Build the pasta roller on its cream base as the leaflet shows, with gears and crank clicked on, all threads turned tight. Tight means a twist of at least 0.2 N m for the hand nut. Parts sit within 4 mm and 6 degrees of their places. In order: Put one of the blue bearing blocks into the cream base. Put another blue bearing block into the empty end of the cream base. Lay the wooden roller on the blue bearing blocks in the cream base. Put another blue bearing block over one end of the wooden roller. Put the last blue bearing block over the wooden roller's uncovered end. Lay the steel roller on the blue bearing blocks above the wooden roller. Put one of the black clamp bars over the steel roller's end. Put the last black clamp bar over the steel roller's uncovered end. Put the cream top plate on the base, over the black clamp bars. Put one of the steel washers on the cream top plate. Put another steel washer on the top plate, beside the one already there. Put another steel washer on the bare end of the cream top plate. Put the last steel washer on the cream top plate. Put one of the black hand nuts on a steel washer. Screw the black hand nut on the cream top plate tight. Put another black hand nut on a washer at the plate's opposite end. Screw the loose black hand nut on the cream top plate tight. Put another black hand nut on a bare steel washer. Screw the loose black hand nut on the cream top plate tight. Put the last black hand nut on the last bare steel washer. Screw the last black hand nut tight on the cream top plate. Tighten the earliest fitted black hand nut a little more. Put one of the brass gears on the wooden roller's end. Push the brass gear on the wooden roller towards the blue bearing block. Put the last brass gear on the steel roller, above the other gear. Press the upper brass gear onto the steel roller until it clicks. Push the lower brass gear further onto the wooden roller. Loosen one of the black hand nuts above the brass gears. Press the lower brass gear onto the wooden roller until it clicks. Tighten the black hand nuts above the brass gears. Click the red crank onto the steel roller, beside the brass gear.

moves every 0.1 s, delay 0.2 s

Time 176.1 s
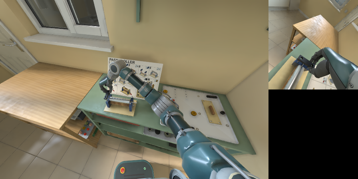C549 R451623351502600495401503515013t515532624i523560625m506559625r490543556l478542551e536601306 E497548

R499503499
R499504498
R499504498
R499503499
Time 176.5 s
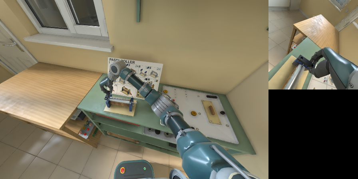C549 R452625351503600495401504515013t515532624i523560625m506559625r490543556l478542551e536601305 E497548

hold
hold
hold
R500500499m500492497
hold
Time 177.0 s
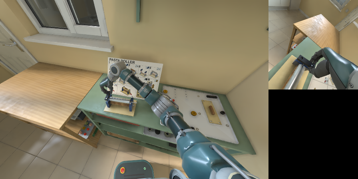C549 R451626351503600495401504515013t515532624i523560625m506559625r490543556l478542551e536602305 E497548

R500502499
R500504499
R500505499
R500505500
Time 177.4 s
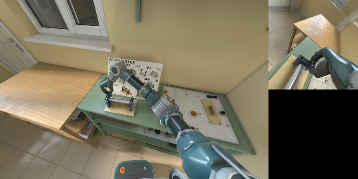C549 R452627351503600495401504515013t515532624i523560625m506560625r490543556l478542551e536602305 E497548

R500505500
R500506499
R500500499
hold
